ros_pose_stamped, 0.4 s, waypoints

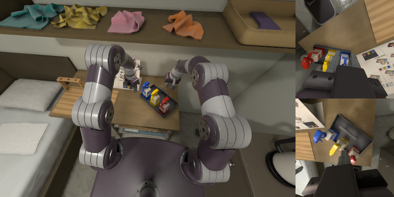R 557 -70 292, 20 24 -95, 12 -97 -22, 0. L 493 167 291, -2 1 -100, 64 77 0, 33. Base. Camera 13 8 920, 55 6 -84, 11 -99 0
right_pose: {position: {x: 0.5569, y: -0.0698, z: 0.2915}, orientation: {x: -0.986, y: -0.046, z: -0.106, w: 0.117}}
right_gripper: {position: 0.0000}
left_pose: {position: {x: 0.4928, y: 0.1669, z: 0.2906}, orientation: {x: -0.339, y: -0.941, z: -0.001, w: 0.008}}
left_gripper: {position: 0.0335}
base: {forward: 0.0000, left: 0.0000, turn_left: 0.000}

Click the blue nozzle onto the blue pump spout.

right_pose: {position: {x: 0.5556, y: -0.0704, z: 0.2916}, orientation: {x: -0.987, y: -0.046, z: -0.104, w: 0.116}}
right_gripper: {position: 0.0002}
left_pose: {position: {x: 0.4909, y: 0.1668, z: 0.2901}, orientation: {x: -0.339, y: -0.941, z: -0.001, w: 0.010}}
